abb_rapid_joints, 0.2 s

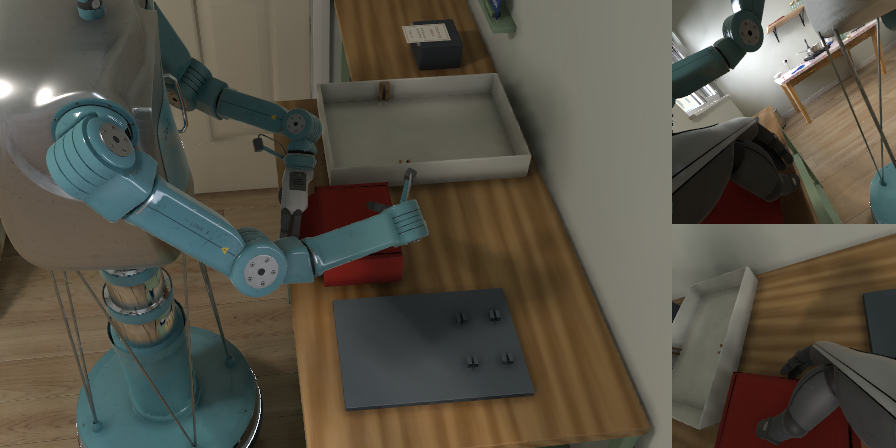R joints 43 8 -30 57 60 -71 49, 525 -22 888, -41 80 -44, 73 -1 -68, 71, tips 15 4 124, 21 89 125, 4 93 125. L joints 18 15 -36 90 -113 74 123, 320 6 826, -20 -21 -96, -2 98 -21, 16, tips 15 -31 124, 21 -62 125, 4 -63 126. Torso joints 386. Base. Camera 276 -1109 2049, 9 68 -73, 99 -12 1
T_ROB_R: MoveAbsJ [43.1,7.9,-29.8,56.7,60.0,-70.9,49.0], vmax, fine, tool0;
T_ROB_R: g_MoveTo 71.4;
T_ROB_R: Set_thumb [14.7,4.5,124.3];
T_ROB_R: Set_index [21.1,88.9,125.4];
T_ROB_R: Set_middle [4.1,92.9,124.8];
T_ROB_L: MoveAbsJ [17.6,14.5,-36.1,89.9,-113.3,73.8,123.0], vmax, fine, tool0;
T_ROB_L: g_MoveTo 16.1;
T_ROB_L: Set_thumb [14.9,-31.3,123.9];
T_ROB_L: Set_index [20.9,-62.2,125.2];
T_ROB_L: Set_middle [4.1,-62.6,125.9];
Set_torso [385.7];
Set_base [0.0,0.0,0.0];

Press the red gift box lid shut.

T_ROB_R: MoveAbsJ [42.9,8.1,-29.9,57.2,59.9,-71.0,49.2], vmax, fine, tool0;
T_ROB_R: g_MoveTo 68.4;
T_ROB_R: Set_thumb [14.4,4.6,124.4];
T_ROB_R: Set_index [21.0,89.6,125.3];
T_ROB_R: Set_middle [4.1,85.4,124.8];
T_ROB_L: MoveAbsJ [16.0,15.5,-36.4,93.4,-116.9,69.9,121.2], vmax, fine, tool0;
T_ROB_L: g_MoveTo 16.3;
T_ROB_L: Set_thumb [14.8,-31.9,124.0];
T_ROB_L: Set_index [20.9,-62.3,125.2];
T_ROB_L: Set_middle [3.8,-62.5,126.0];
